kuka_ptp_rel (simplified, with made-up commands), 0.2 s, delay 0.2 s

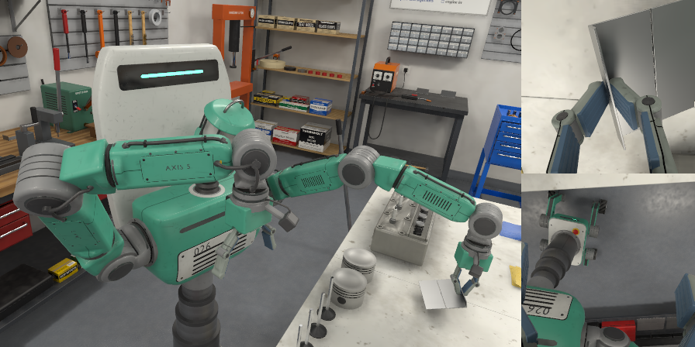R joints 157 29 57 93 -35 -97 50, 397 -200 293, 0 0 -100, 0 -100 0, 116. L joints 126 2 -13 50 10 -76 -70, 664 374 70, 0 0 -100, -84 -54 0, 3. Torso joints 218. Base. Camera 820 -656 745, -61 69 -40, 73 68 7

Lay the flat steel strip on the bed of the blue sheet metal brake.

R: PTP_REL {A1 -0.08, A2 -0.09, A3 -0.01, A4 -0.09, A5 -0.01, A6 0.01, A7 -0.03}
L: PTP_REL {A1 3.73, A2 -3.35, A3 -2.87, A4 4.83, A5 4.18, A6 0.77, A7 9.87}
L: GRIP(0.0)
